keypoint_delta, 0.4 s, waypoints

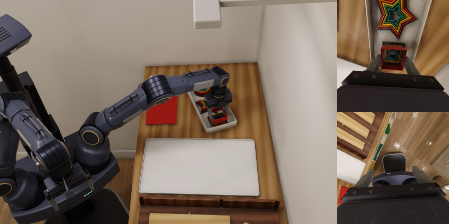R -378 1047 606, 0 100 0, -85 0 -53, 110. L 126 1293 1146, 0 100 0, 96 0 28, 65. Base. Camera 1358, -6 74 67, 100 8 0

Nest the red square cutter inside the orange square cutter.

R500500500500500500500500500 L501512500495500499506500502 B500500500
